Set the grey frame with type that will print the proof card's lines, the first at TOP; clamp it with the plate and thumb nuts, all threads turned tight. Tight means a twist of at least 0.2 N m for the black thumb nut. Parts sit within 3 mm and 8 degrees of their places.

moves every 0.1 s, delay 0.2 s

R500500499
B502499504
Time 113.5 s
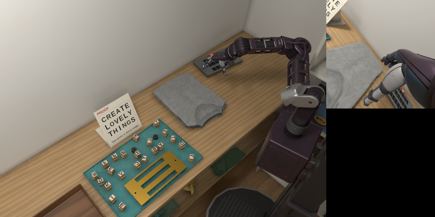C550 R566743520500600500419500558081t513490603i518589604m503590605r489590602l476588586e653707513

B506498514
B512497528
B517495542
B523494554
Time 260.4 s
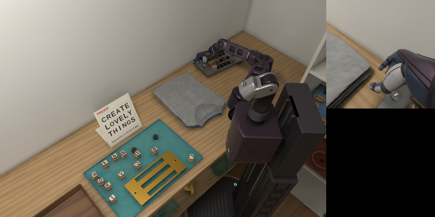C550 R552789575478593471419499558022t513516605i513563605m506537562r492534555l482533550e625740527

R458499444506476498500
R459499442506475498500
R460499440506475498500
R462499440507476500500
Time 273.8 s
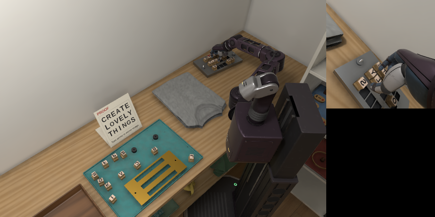C550 R580785591499600504427496568021t513516605i513563605m505537562r491534555l482533550e635730520

R443487457500478502500
R445487455500478502500
R447487454500478502500
R448487452500478502500
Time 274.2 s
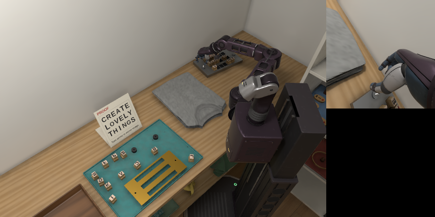C550 R555779575495600505409493541021t513516605i513563605m505537562r491534555l482533550e630729523

R448486451500479502500
R450487450499480502500
R450487449499480502500
R451488449499480502500
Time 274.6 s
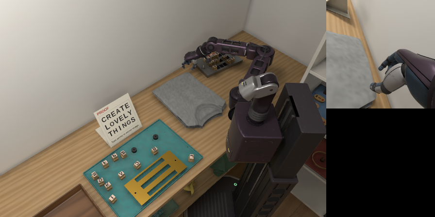C550 R535774557492600503401491513021t513516605i513563605m505537562r491534555l482533550e622729528

R452489448499480502500
R453490447499481502500
R453491445499482502500
R454492444500483502500
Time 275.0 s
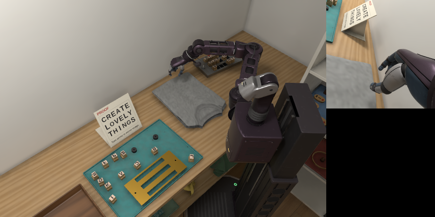C550 R518770540489599500401489490021t513516605i513563605m505537562r491534555l482533550e609729534

R455493444499485502500
R457493442499486501500
R458494442499488501500
R459496440500488501500
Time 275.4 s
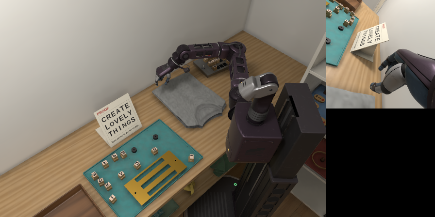C550 R500767519488599497407487467021t513516605i513563605m505537562r491534555l482533550e589732538

R460498440500490502500e441505489
R462500438500491501500e443502485
R465503437499492501500e445502480
R467509438499493501500
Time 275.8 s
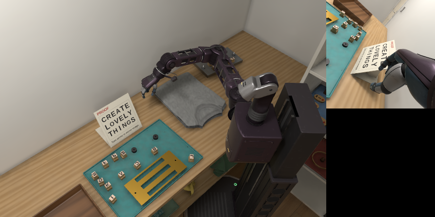C550 R481765494488599493414486450021t513516605i513563605m505537562r491534555l482533550e566735536

R469517439500494501500
R472525440500496501500
R475530440500497501500
R478536442500497501500
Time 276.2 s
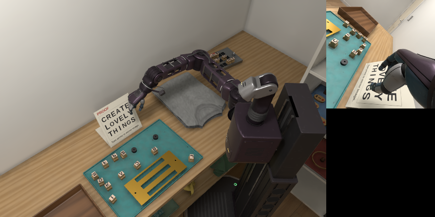C550 R467768471488599491420485442021t513516605i513563605m505537562r491534555l482533550e544737527

R481542444
R484542452500498501500
R488538461
R492529473
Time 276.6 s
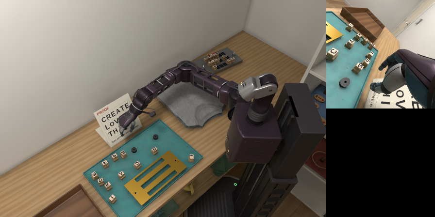C550 R458782448488599491422485439021t513516605i513563605m505537562r491534555l482533550e528744514

R496520483
R499511491
R500505496
hold
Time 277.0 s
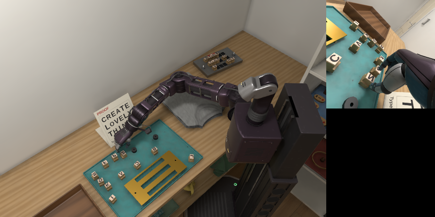C550 R454794436488599491423485438021t513516605i513563605m505537562r491534555l482533550e522750504

hold
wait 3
R503500500
Re501498502
hold
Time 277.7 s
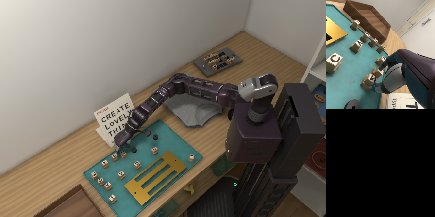C550 R453795435488599491423485438021t513516605i513563605m505537562r491534555l482533550e522751503

hold
hold
R501505499499500500500t500505500i500495500
R501511499t500506500
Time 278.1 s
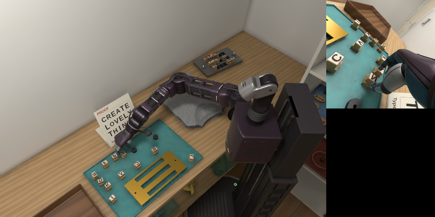C550 R454795435488599491423485438021t513516605i513563605m505537562r491534555l482533550e522751504

R501514499i500495500
R501511499t500505500i500495500
Rt500505500i500495500
Ri500495500
